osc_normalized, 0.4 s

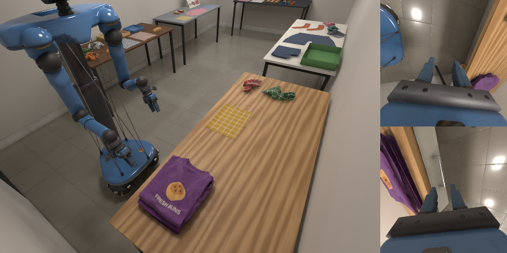R 565 -236 830, 61 2 -79, -79 -2 -61, 33. L 418 154 932, 37 -1 -93, 93 0 37, 45. Base. Camera 1276 -601 1798, -43 59 -68, 83 56 -4

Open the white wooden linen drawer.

[0.307, -0.042, -0.367, 0.002, -0.052, 0.002, 0.30, 0.000, 0.000, 0.000, 0.000, 0.000, 0.000, 0.05, 0.000, 0.000, 0.000]
